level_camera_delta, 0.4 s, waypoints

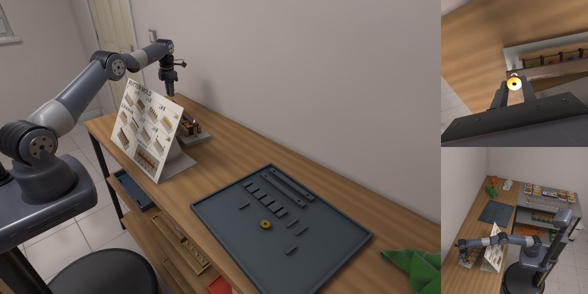R -259 505 1217, 0 100 0, 61 0 -79, 29. Base. Camera 649, 0 57 82, 100 0 0

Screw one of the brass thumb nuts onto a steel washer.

R500504500500500500491 B500500500
